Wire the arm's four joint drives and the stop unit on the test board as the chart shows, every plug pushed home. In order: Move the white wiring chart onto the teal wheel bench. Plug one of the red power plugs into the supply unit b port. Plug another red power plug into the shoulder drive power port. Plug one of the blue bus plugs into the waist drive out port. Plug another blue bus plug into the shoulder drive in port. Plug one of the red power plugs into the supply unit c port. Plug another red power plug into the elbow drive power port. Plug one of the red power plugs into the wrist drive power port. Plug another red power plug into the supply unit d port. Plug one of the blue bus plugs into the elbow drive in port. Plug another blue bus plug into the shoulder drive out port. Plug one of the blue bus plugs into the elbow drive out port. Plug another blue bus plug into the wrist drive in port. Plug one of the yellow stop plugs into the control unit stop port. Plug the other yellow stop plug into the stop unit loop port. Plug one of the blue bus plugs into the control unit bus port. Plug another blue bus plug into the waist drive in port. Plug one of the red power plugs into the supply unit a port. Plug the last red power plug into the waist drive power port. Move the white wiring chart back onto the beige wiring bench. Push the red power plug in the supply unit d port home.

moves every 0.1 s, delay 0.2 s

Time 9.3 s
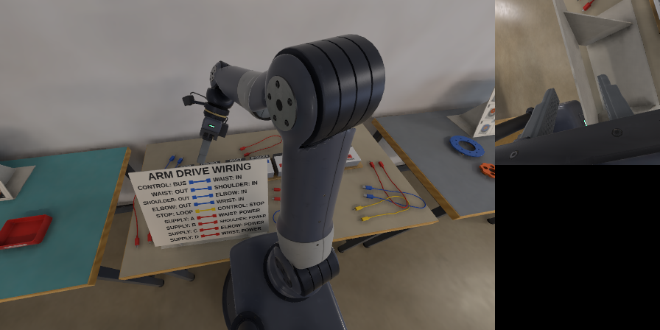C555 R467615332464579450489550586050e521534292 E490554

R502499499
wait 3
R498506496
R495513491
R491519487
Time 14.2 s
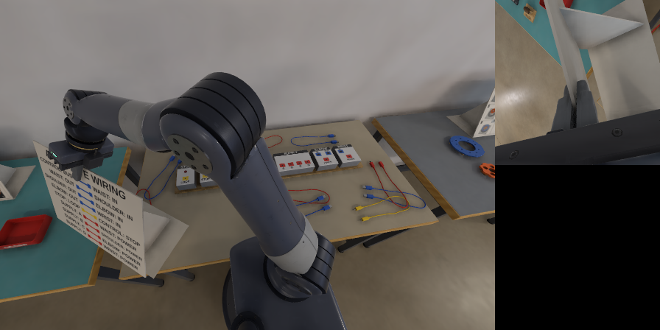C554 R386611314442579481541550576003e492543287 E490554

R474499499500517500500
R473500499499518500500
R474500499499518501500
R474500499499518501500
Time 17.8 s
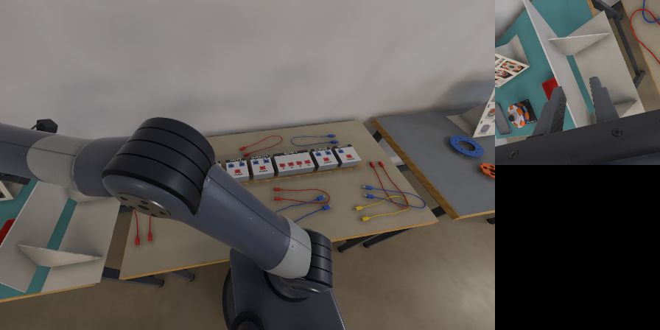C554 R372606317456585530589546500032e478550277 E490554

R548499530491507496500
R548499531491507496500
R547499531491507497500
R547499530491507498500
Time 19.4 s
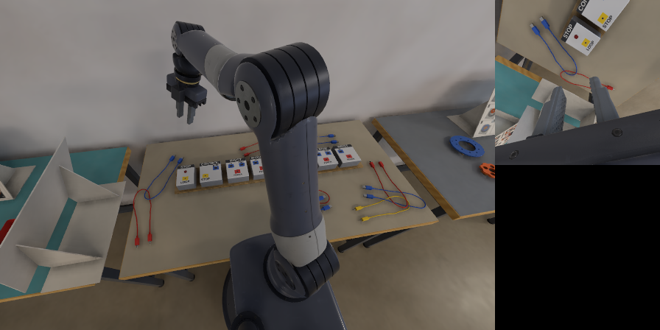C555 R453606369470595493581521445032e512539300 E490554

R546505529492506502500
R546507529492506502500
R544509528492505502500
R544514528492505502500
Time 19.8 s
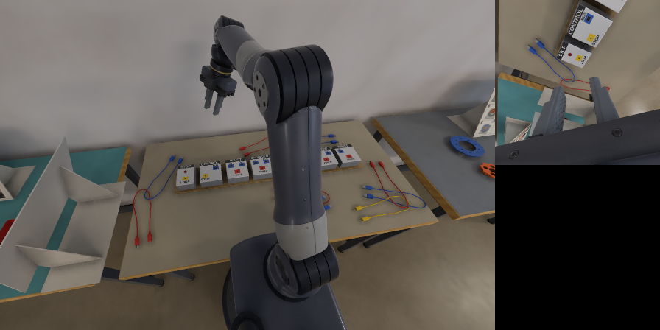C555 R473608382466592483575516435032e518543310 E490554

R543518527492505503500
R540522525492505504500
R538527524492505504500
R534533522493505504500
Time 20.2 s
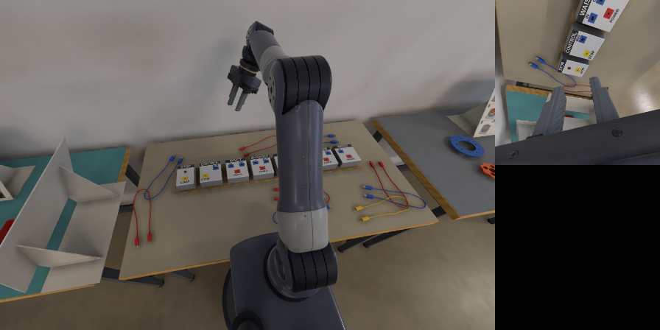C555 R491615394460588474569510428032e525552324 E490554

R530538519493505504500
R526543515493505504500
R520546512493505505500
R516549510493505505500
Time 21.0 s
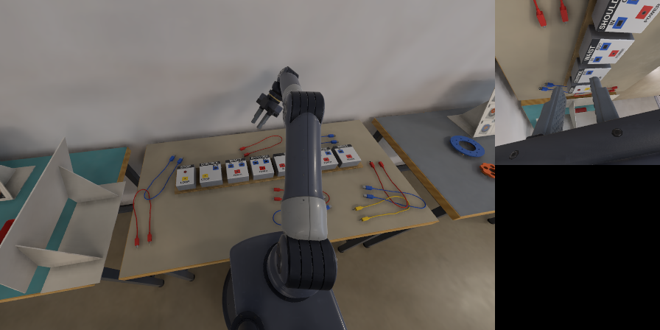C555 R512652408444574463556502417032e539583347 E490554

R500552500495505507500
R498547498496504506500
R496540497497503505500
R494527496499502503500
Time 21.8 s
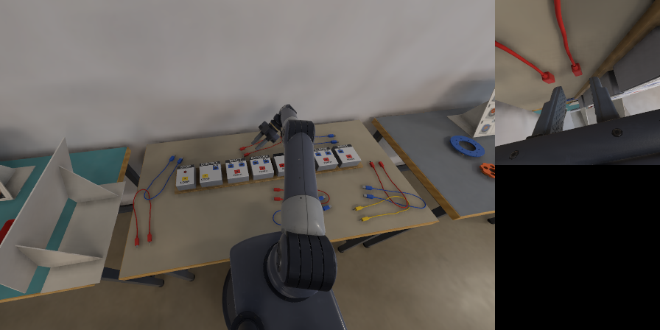C555 R511687407431561462548500412032e543613355 E490554

hold
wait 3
R499499499
hold
hold
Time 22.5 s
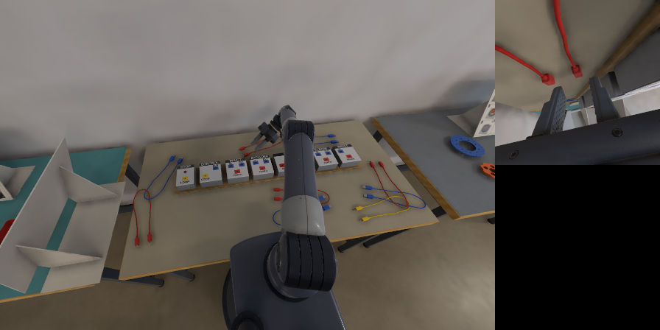C555 R511687407431561462548500412032e543613355 E490554

hold
R490503494500501500496
R481508488
R480510488500501500500
R484512490500502499500
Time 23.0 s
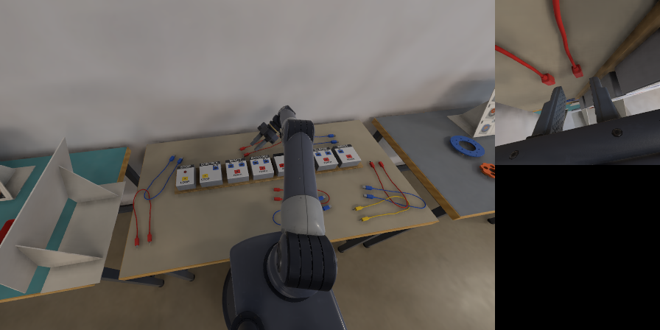C555 R509688406430561462547500412031e542612354 E490554

R490511493
R494509496
R497506498
R499504498
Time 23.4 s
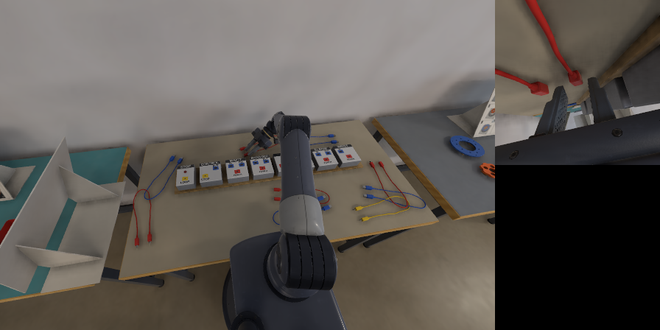C555 R502693403430562464546499411028e538608354 E490554

hold
hold
hold
R500499500500500501472
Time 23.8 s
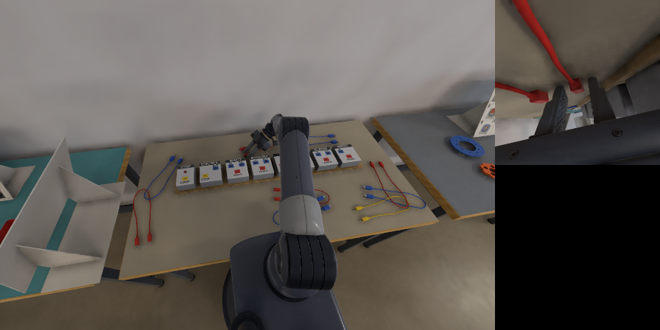C555 R501695402430562464546499411028e538610355 E490554

hold
hold
hold
hold
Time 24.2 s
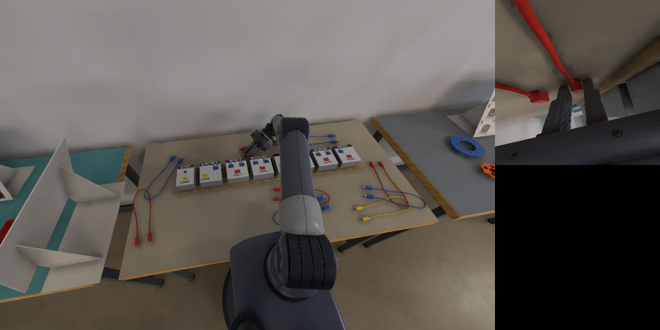C555 R501695402430561464546500411013e538610355 E490554

hold
R501493501
R502482504501500499500
R505473510503501495500
R507468517505502489500
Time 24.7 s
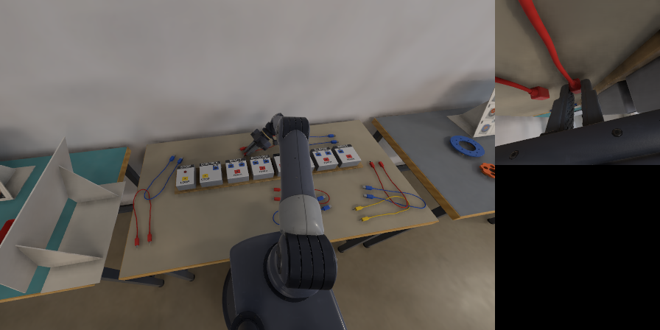C555 R501693403430561464546500411012e538610355 E490554

R509467523507503485500
R512468526508503483500
R514470528509504482500
R515472528508504482500
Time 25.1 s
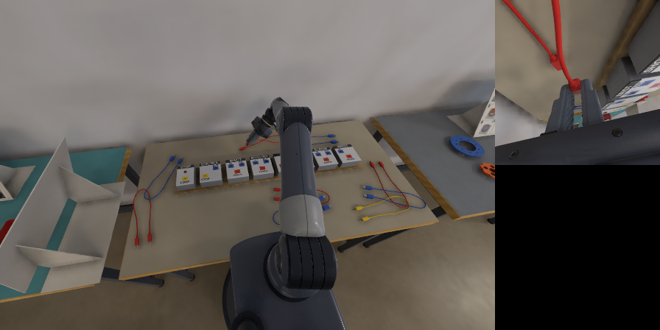C555 R504680411441575472543499409012e537599353 E490554

R517472528508504482500
R520473526508504483500
R526473518507503482500
R532477505507503482500
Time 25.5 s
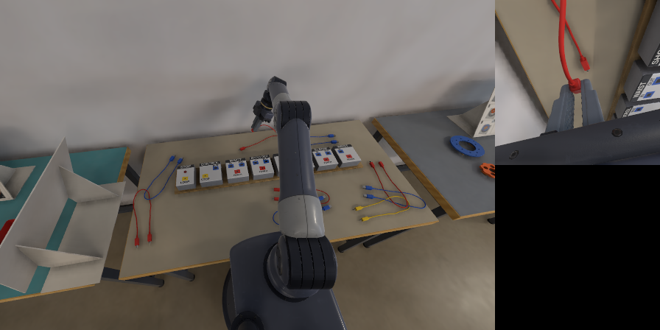C555 R512667424462591485537500407012e534593351 E490554

R534481491507504482500
R532485477506504482500
R529490469506504481500
R526493464506503481500
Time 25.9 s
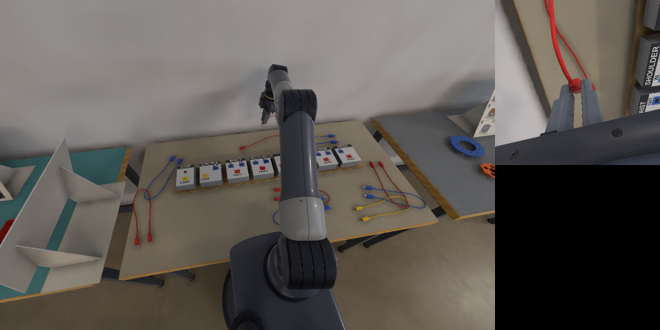C555 R525659424487599496531500405012e533581346 E490554

R525495462505503481500
R524496461505504481500
R522498462505504481500
R522501461504504481500
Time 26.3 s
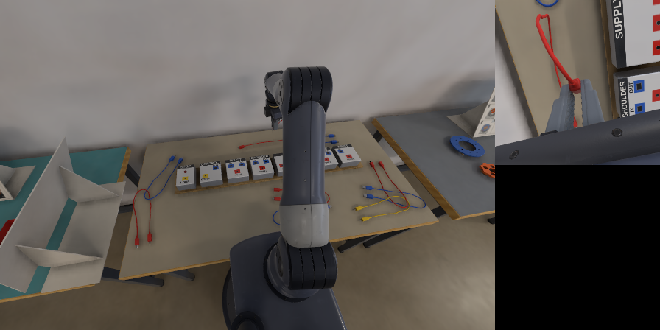C555 R536656410515599504526500404012e531561333 E490554

R521504461504504481500
R521507462504504481500
R520513462503504482500
R519520464503504483500
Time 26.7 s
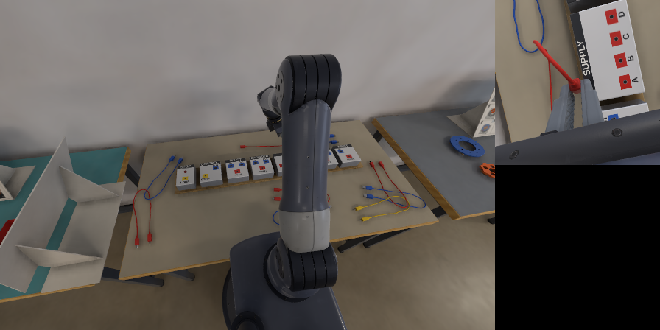C555 R546657393542590509521501402012e528551323 E490554

R515525470502502487500
R510528479501501494500
R506526487
R503520494
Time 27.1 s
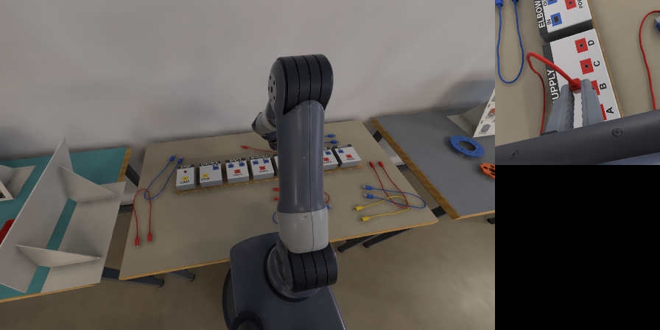C555 R553666379561579511517500401012e525551323 E490554

R502511497
R501504499
hold
hold
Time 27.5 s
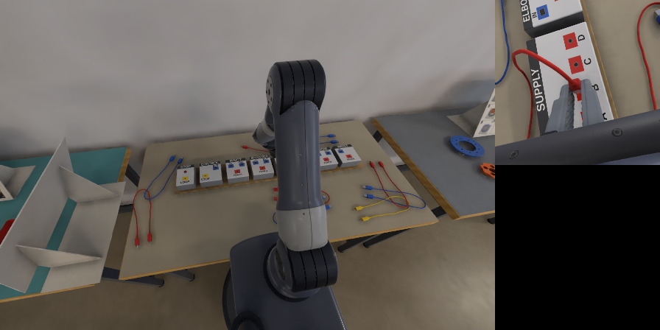C555 R554674377561579510516500401012e524555327 E490554

R501504499
R501509499
R501509499
R501505499
R501504499
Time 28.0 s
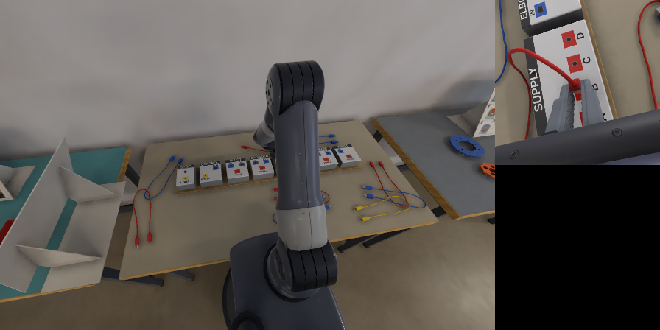C555 R554676377561579510516500401012e524557329 E490554

R501504499
R500505500
R501505499
R501504499
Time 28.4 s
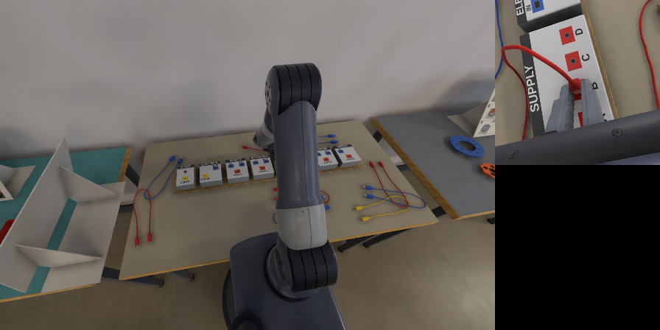C555 R554678377561579510516500401012e524558330 E490554

hold
hold
R501505500
R501508500
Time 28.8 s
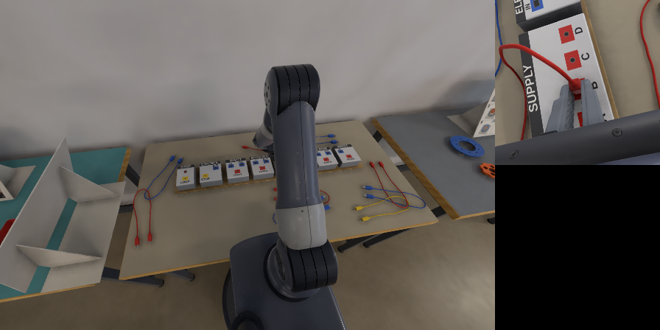C554 R554679377561578510516500401012e524559331 E490554

R501510500
R501510499
hold
hold
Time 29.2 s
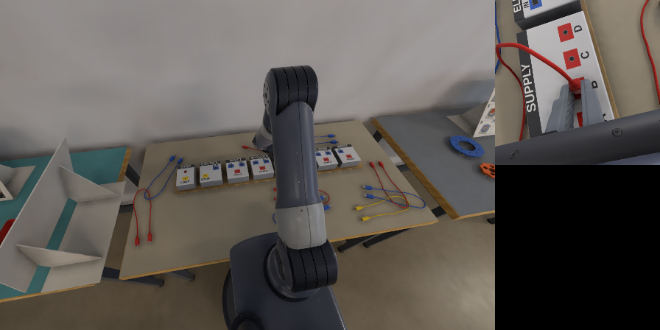C554 R554680377562578510516500401012e523560332 E490554

R501506500
R501503500
R501501499
R501499499
R501498499
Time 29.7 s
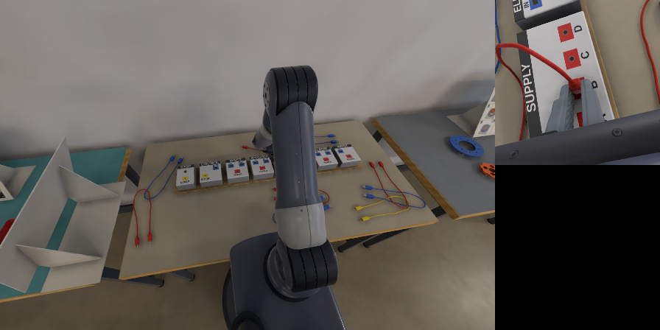C554 R554680377562578510516500401012e523560332 E490554

hold
hold
R501498500500500500515
R501498500500500500511
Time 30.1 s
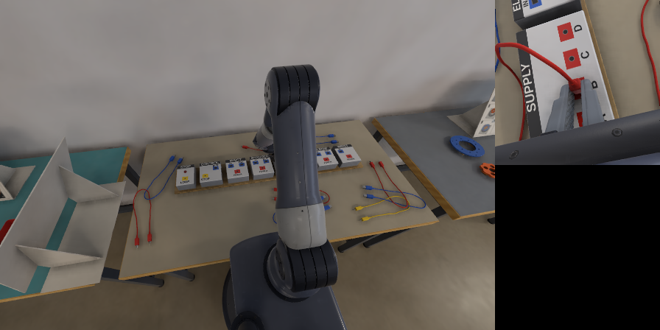C555 R554680377561579510516500401012e524559331 E490554

hold
R500500499
R497495499
R491485499
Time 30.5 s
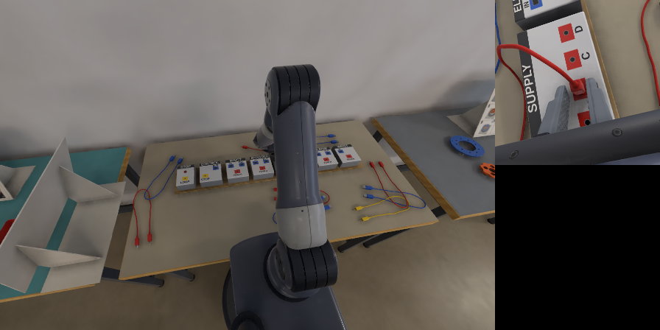C555 R554680377561579510516500401023e524559331 E490554

R485476504500501502500
R481472512499501505500
R480475519498502510500
R484484521498504515500
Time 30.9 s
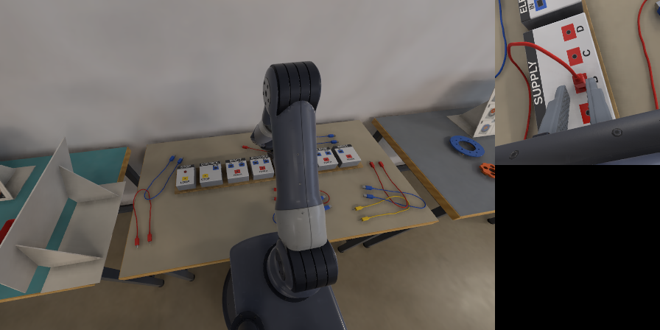C555 R550674378560579510516500401023e523556328 E490554

R487490523498505518500
R488493524498504519500
R488495525498504519500
R488497525499505519500
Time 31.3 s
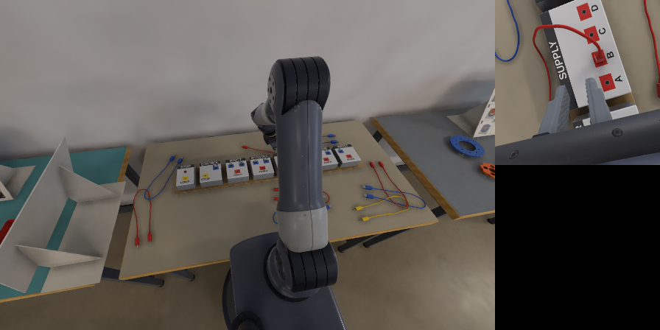C555 R543666387543590505511500401023e525553325 E490554

R487498525499505520500
R486499524499504519500
R485499524500504519500
R485499523500505519500
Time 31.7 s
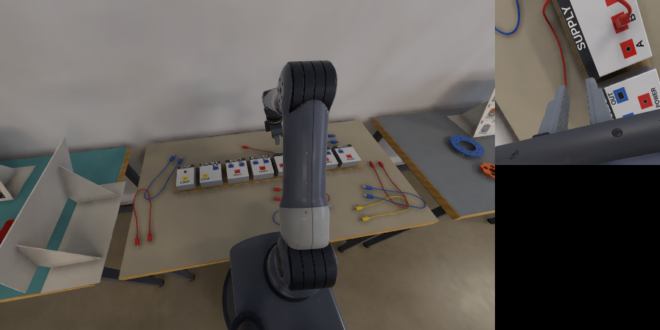C555 R537665398516599501504500400023e531557330 E490554

R485499523500505519500
R483501522501504519500
R482503521501504519500
R482505519501505519500
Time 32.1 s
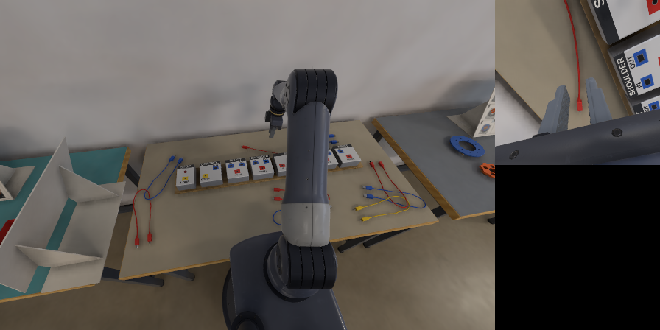C555 R530664409488599500497499400023e535564336 E490554

R481509515502505519500
R481515509502505519500
R483520503502505519500
R487523496503505519500
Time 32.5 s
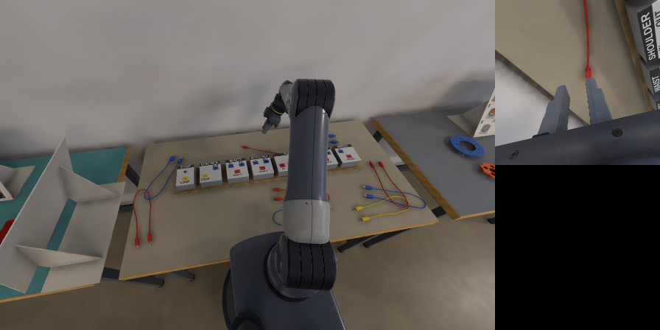C555 R522667418460592503491500400023e539572342 E490554

R490524490503505519500
R492523488503504519500
R491522489503504517500
R491518491503504513500
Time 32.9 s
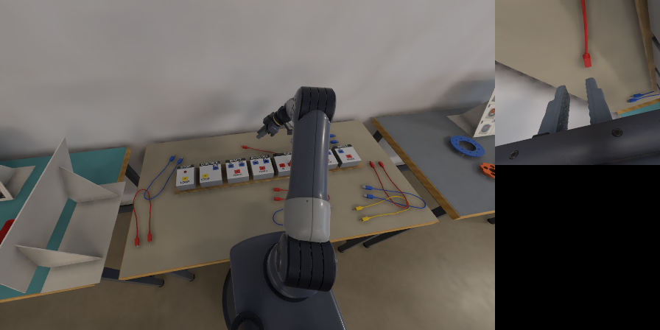C555 R516677417437577510484500401023e544579345 E490554

R490514494502502508500
R490512497
R492508498
hold
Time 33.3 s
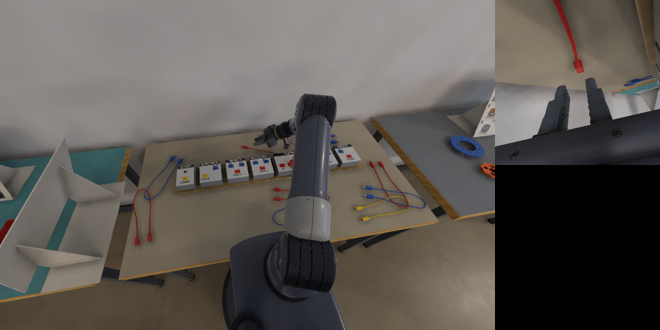C555 R512685414423562516479500402023e547586348 E490554

hold
hold
R489503502500501501505
R478507504
R477511504500502500500
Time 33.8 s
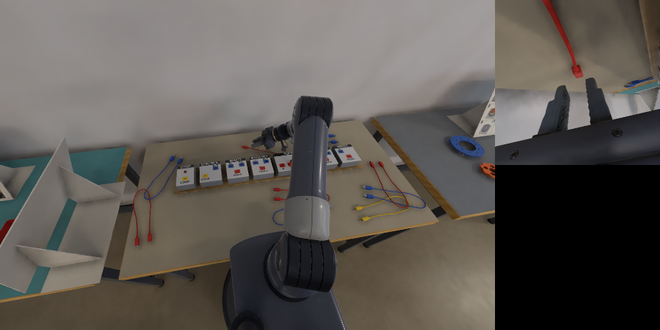C555 R510687413423562516479500402023e546588348 E490554

R483511503
R488510502
R493509501
R497507499
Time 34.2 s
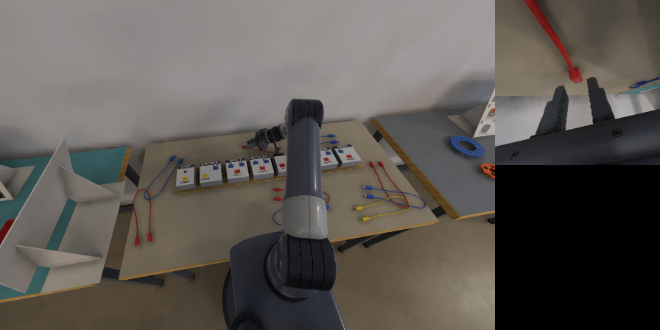C555 R501692415423562518477499403028e541591350 E490554

R499503499
R500500500
hold
hold
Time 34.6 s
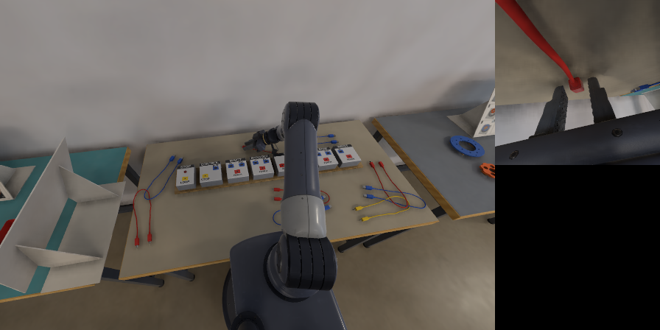C555 R499695416423561518477500403028e540594351 E490554

hold
R501500499500500500472
hold
R500499499
hold
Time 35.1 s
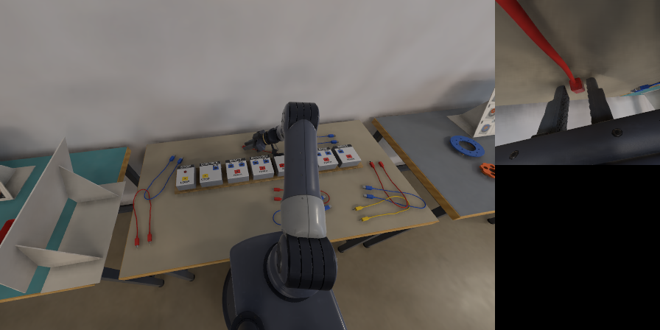C555 R499695416423562518477500403020e540594351 E490554

hold
hold
R501493499
R501483498
R501474497500499496500
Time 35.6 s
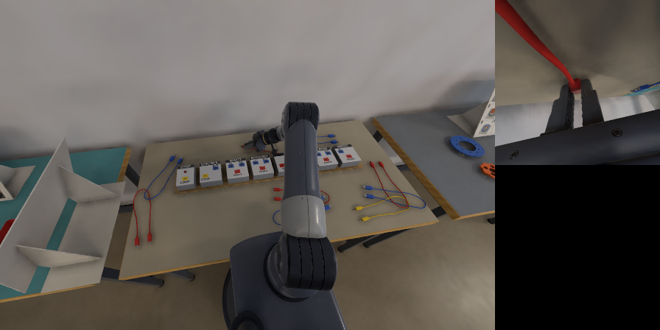C555 R499695416423562518477499403012e540594351 E490554

R502470496498497489500
R502469494496496484500
R503469493496496482500
R504470492497495482500
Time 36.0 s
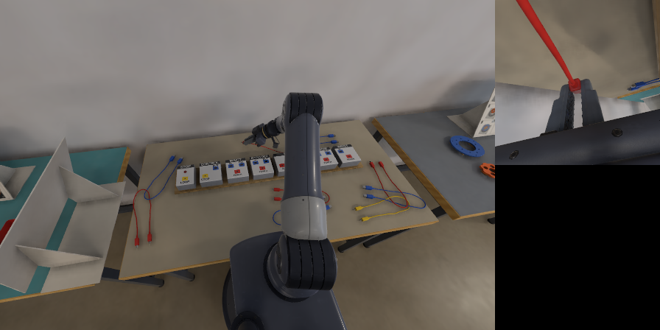C555 R500684415430569515479500402012e538584348 E490554

R504471492497495483500
R504471491497495483500
R505472489498495483500
R506472486498496482500
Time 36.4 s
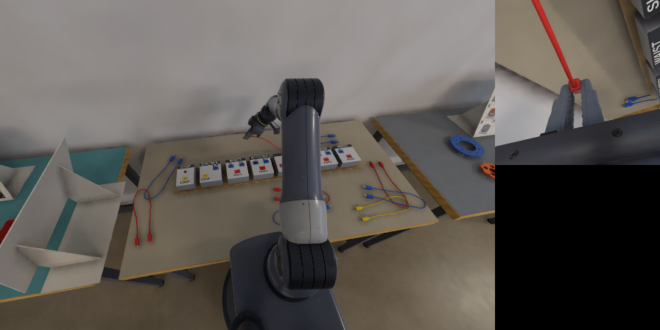C555 R501671412449586507486500401012e533571341 E490554

R507474484498496482500
R508477482499495482500
R510478480499495482500
R511481477499495482500
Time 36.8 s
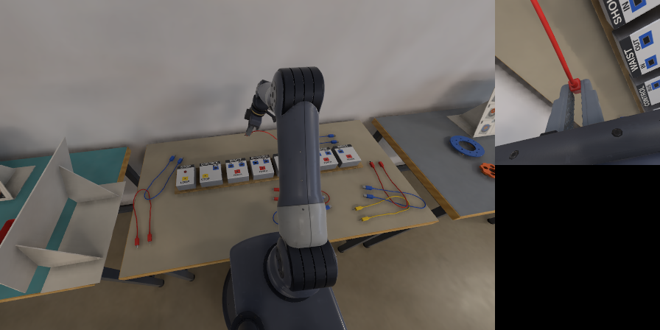C555 R504660406474596502492500400012e527561333 E490554

R511485474499495482500
R512489472500496482500
R513492472500496483500
R513495471500495482500
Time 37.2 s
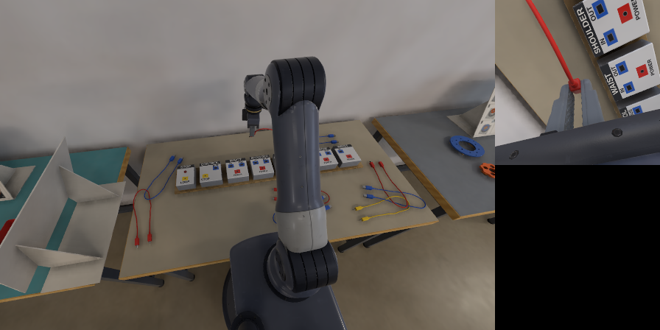C555 R508652396500600500500500400012e523553325 E490554

R513498471500495482500
R512500472501496483500
R513502472501496483500
R512507474501495482500
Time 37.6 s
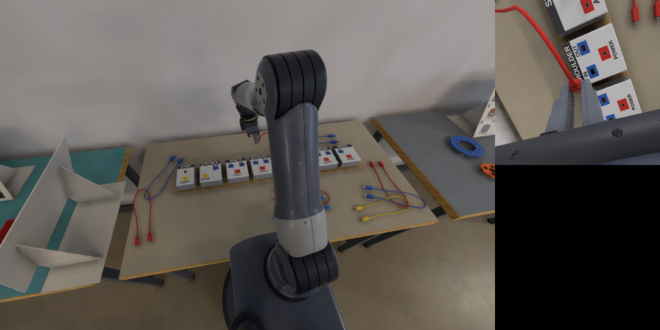C555 R514651384527596502506500400012e519547317 E490554

R510514478502495482500
R507522484502496484500
R505530489502497486500
R504534494502498489500
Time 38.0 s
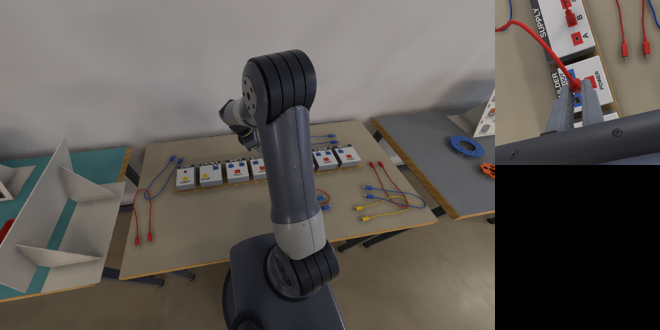C555 R518655374550586507514500401012e514546313 E490554

R502533497
R501526498
R501519498
R501511499
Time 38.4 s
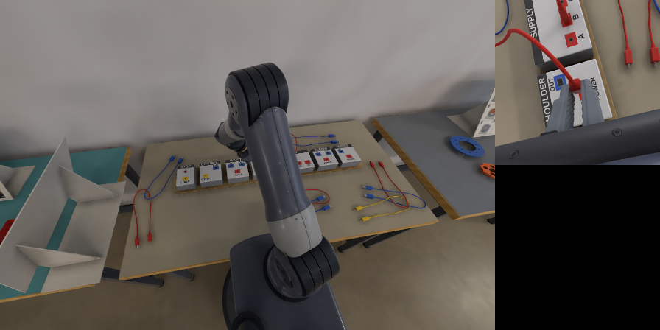C555 R519670372561579510516500401012e506554320 E490554

hold
hold
hold
hold
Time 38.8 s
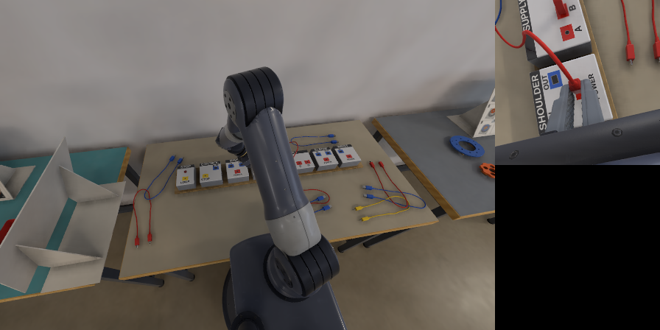C555 R519674371560579510516500401012e504558323 E490554

hold
hold
R501504499
R502508499
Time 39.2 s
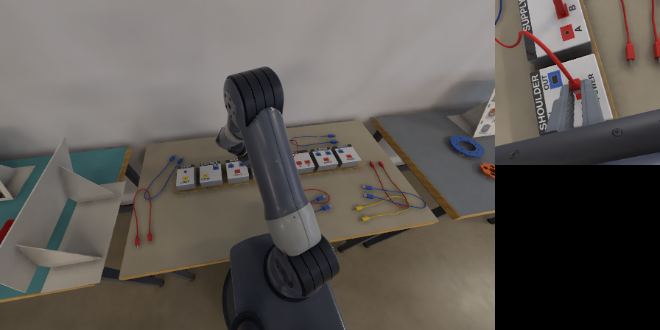C555 R519674371560579510516500401012e504557323 E490554

R502508500
R501505500
R501503499
R501503499
